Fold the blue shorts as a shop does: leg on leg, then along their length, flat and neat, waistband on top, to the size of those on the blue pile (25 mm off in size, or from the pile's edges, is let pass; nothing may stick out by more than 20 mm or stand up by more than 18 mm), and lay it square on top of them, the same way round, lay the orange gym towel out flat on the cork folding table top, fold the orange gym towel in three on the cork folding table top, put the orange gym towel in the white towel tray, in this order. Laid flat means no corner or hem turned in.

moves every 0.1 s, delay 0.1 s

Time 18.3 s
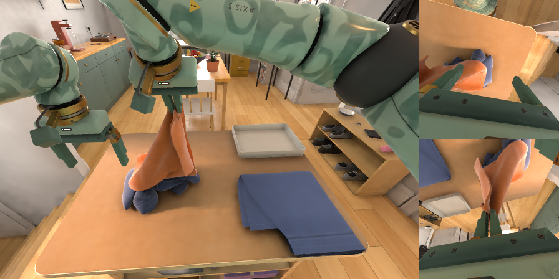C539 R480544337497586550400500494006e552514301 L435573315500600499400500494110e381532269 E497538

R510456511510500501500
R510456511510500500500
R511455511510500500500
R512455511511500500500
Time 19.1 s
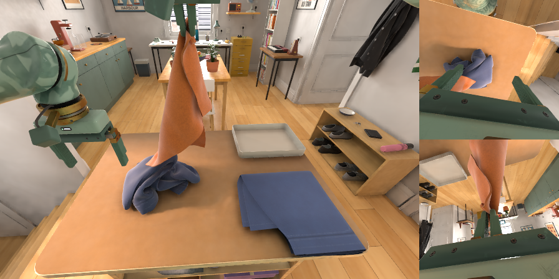C539 R489506347495568573400500494006e558494290 L435573315500600499400500494110e381531269 E497538

R505483504504500500500
R503492502
R501498500501500500500
hold
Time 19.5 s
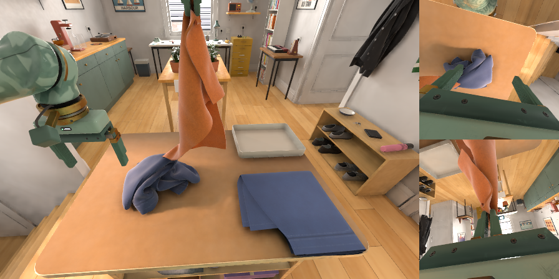C539 R491500349495565576400500494006e559491288 L435573315500600499400500494110e381531269 E497538

R500499499
hold
hold
hold
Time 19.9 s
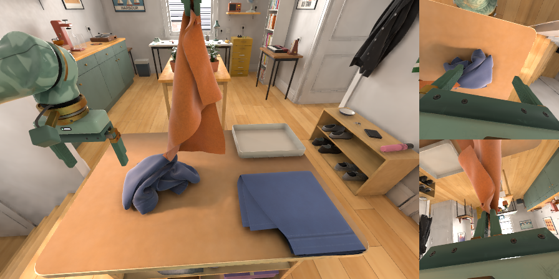C539 R491500349495564576400500494006e559491288 L435573315500600499400500494110e381531269 E497538

hold
hold
hold
hold
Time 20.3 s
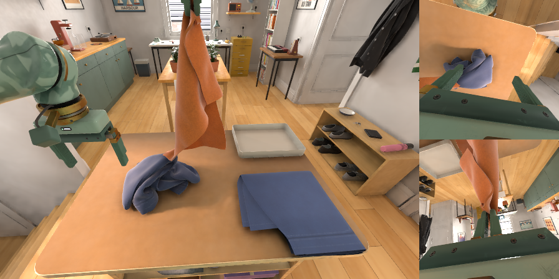C539 R491500349495564576400500494006e559491288 L435573315500600499400500494110e381531269 E497538

hold
hold
hold
hold
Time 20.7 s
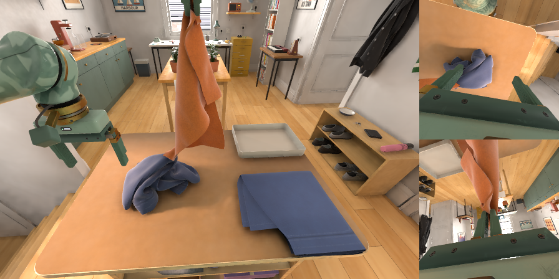C539 R491500349495564576400500494006e559491288 L435573315500600499400500494110e381531269 E497538

hold
hold
hold
hold
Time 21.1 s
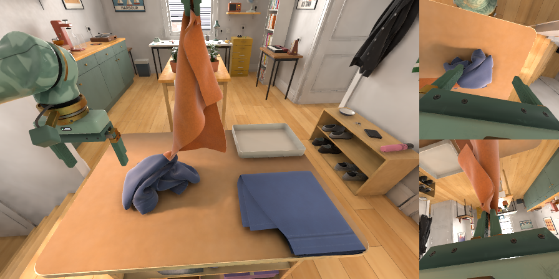C539 R491500349495564576400500494006e559491288 L435573315500600499400500494110e381531269 E497538

hold
hold
hold
hold
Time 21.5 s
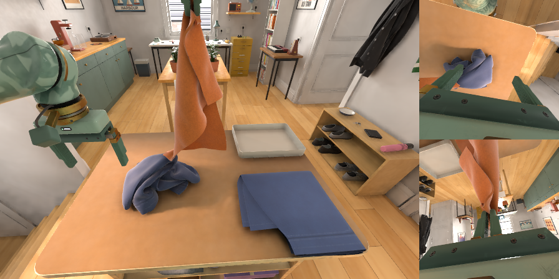C539 R491500349495564576400500494006e559491288 L435573315500600499400500494110e381531269 E497538

hold
hold
hold
hold
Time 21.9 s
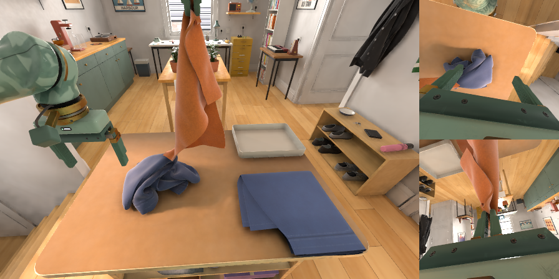C539 R491500349495564576400500494006e559491288 L435573315500600499400500494110e381531269 E497538

hold
hold
hold
hold
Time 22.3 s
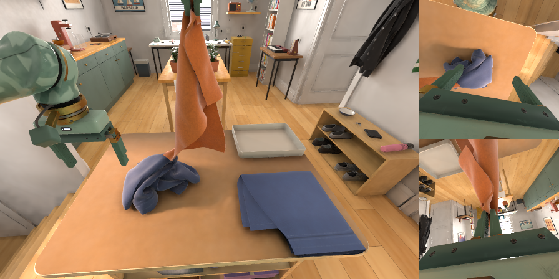C539 R491500349495564576400500494006e559491288 L435573315500600499400500494110e381531269 E497538

hold
hold
hold
hold
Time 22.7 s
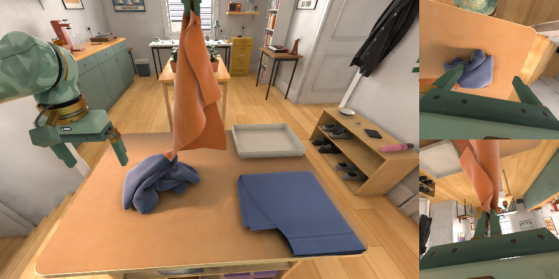C539 R491500349495564576400500494006e559491288 L435573315500600499400500494110e381531269 E497538

hold
hold
hold
hold
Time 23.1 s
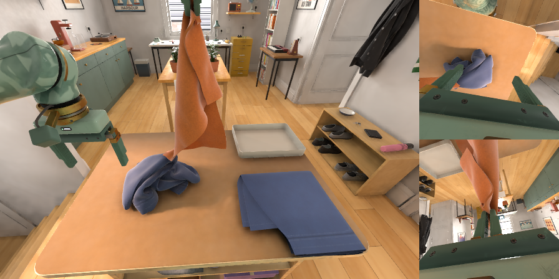C539 R491500349495564576400500494006e559491288 L435573315500600499400500494110e381531269 E497538

hold
hold
hold
hold
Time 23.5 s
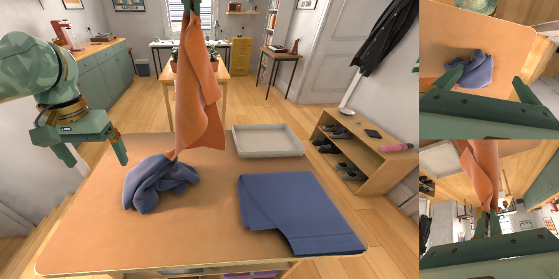C539 R491500349495564576400500494006e559491288 L435573315500600499400500494110e381531269 E497538

hold
hold
hold
hold
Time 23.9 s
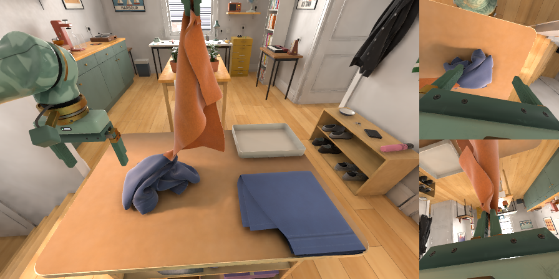C539 R491500349495564576400500494006e559491288 L435573315500600499400500494110e381531269 E497538

hold
hold
hold
hold
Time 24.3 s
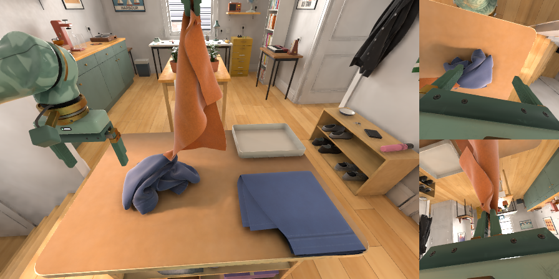C539 R491500349495564576400500494006e559491288 L435573315500600499400500494110e381531269 E497538

hold
hold
hold
hold
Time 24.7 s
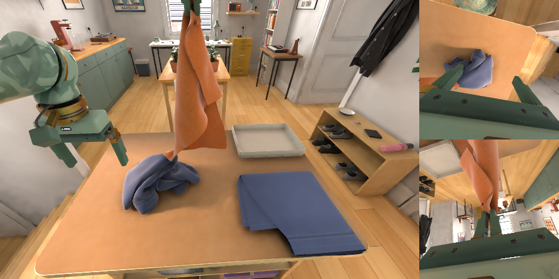C539 R491500349495564576400500494006e559491288 L435573315500600499400500494110e381531269 E497538

hold
hold
hold
hold
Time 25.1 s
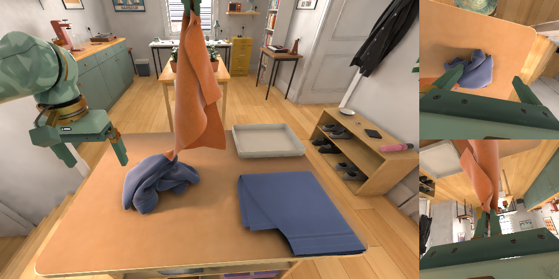C539 R491500349495564576400500494006e559491288 L435573315500600499400500494110e381531269 E497538

hold
hold
hold
hold
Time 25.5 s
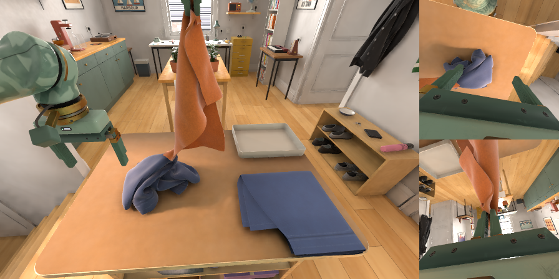C539 R491500349495564576400500494006e559491288 L435573315500600499400500494110e381531269 E497538

hold
R502496506502500500500
R503491513504500500500
R504487521505500500500e497497497
R505485528507500500500e495497498
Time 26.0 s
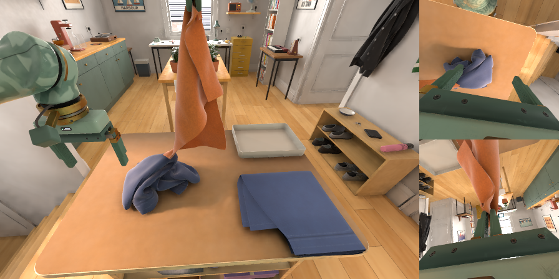C539 R492498353495562579400500494006e558492288 L435573315500600499400500494110e381531269 E497538

R506484532508500501500
R506486533509500501500
R505489534510500500500e493506504
R503492534509500500500e491507503
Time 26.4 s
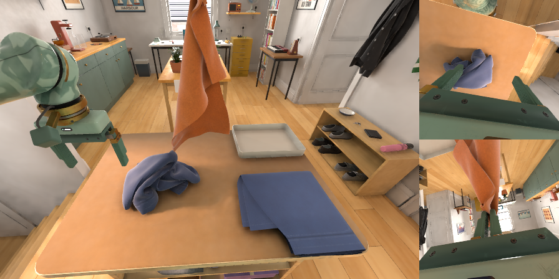C539 R494492367495552585400500494006e556493289 L435573315500600499400500494110e381532269 E497538

R501493533509499501500
R500495534510499500500
R500500536510500500500
R498504538509500501500
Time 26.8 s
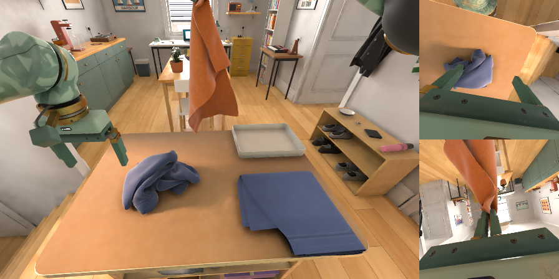C539 R494490383495541591400500494006e550496291 L435573315500600499400500494110e381531269 E497538

R497508539509500501500
R497511538510500500500
R498514532510499500500
R499515526509499500500
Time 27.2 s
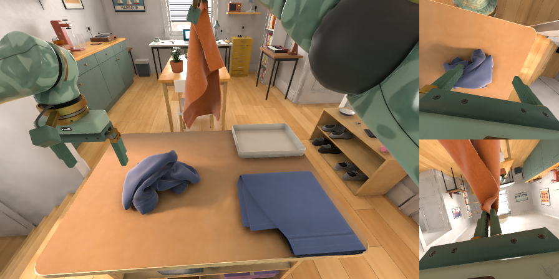C539 R493495399495530595400500494006e538506293 L435573315500600499400500494110e381531269 E497538

R500517518507500500500
R499521510
R500525506500500500500
R500529505498500500500
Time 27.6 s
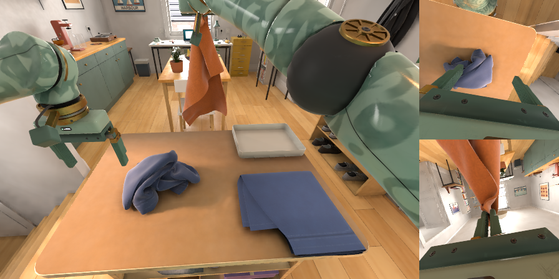C539 R493504406495523597400500494006e535513296 L435573315500600499400500494110e381531269 E497538

R500533504497500500500
R499536502497500500500
R501537502497500500500
R500538502497499500500e509509506
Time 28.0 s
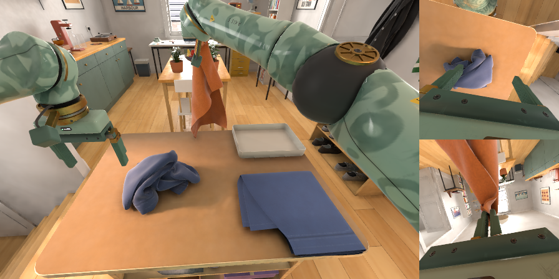C539 R493519408495527596400500495006e539519299 L435573315500600499400500494110e381531269 E497538

R500539501497499500500e508508505
R500539500497500500500
R501539500497500500500
R501539500496500500500
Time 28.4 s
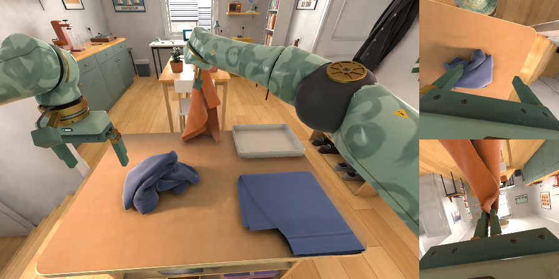C539 R493537409494531595400500494006e543524302 L435573315500600499400500494110e381532270 E497538

R500537499496500499500e500510502
R501536498495500499500
R501534497495500500500
R502534497495500500500
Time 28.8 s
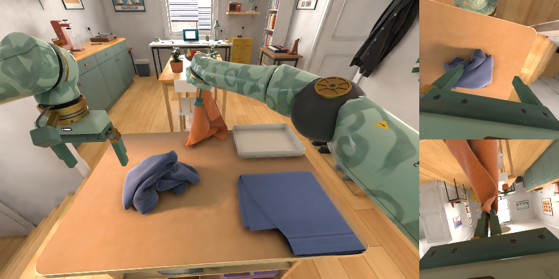C539 R493553409495537593400500494006e543529303 L435573315500600499400500494110e381532270 E497539

R503533497496500500500
R503528496496500500500
R502520497
R501512498498500500500
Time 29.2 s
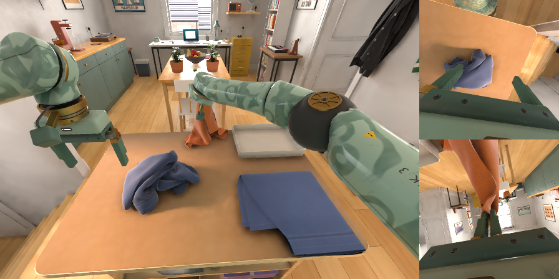C539 R494567408495543590400500494006e544535304 L435573315500600499400500494110e381532269 E497538

R501506498
R500501499
hold
hold
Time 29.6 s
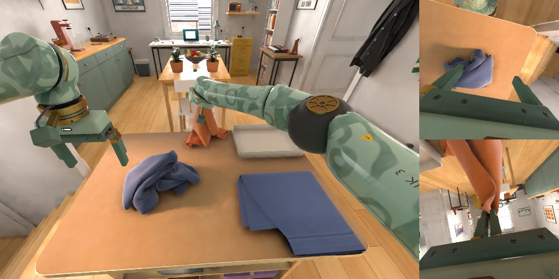C539 R494569408495544590400500494006e544536304 L435573315500600499400500494110e381532269 E497538

hold
hold
R501498499
hold
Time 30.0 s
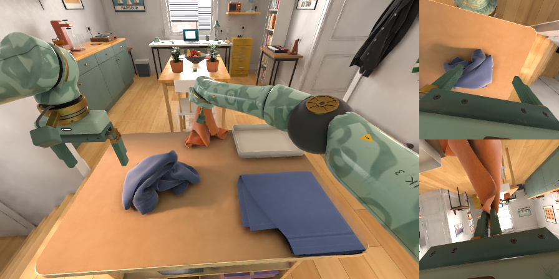C539 R494569408495544590400500494006e544536304 L435573315500600499400500494110e381532269 E497538

hold
R500499499
hold
hold
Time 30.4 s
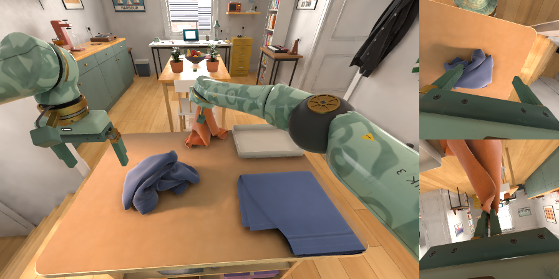C539 R494569408495544590400500494006e545536304 L435573315500600499400500494110e381532269 E497538

hold
hold
hold
hold
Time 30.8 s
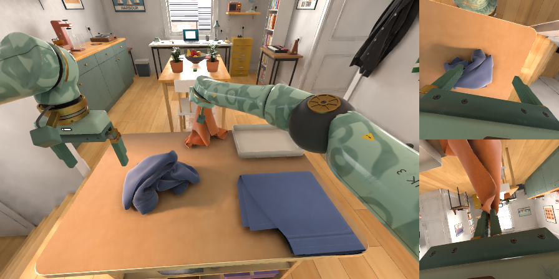C539 R494569408495544590400500494006e545536304 L435573315500600499400500494110e381532269 E497538

R500500499
R501505498
R502512497498500499500
R503520495496500499500
R505526492496500500500
